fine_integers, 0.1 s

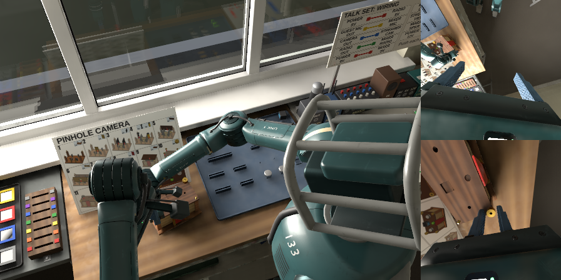R 533 -127 100, 0 0 -100, -63 78 0, 27. L 390 146 566, 0 0 -100, 0 100 0, 110. Base. Camera 171 393 1226, 19 -60 -77, -96 -28 -2
53270,-12715,10023,10425,-29613,54,2668,39036,14648,56647,-20,31406,-5,11000,0,0,0

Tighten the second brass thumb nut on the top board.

53267,-12715,10027,10339,-29646,49,188,39032,14651,56623,-19,31406,-10,11000,20,4,2
